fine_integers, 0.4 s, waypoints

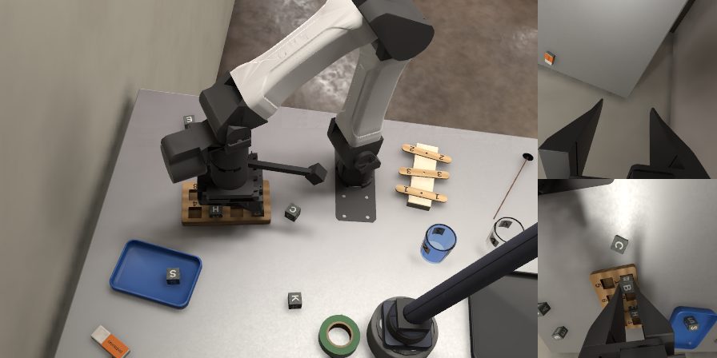R 229 -202 43, 0 -1 -100, -8 100 -1, 19. L 319 329 129, 57 -15 -81, 1 98 -18, 75. Camera 217 345 973, 0 -54 -84, -100 -4 3
22889,-20184,4251,1332,-31372,105,1918,31944,32891,12934,-542,25223,-2317,7500

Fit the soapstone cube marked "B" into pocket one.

22871,-20225,3288,1310,-31390,94,1535,31948,32881,12939,-537,25222,-2318,7500
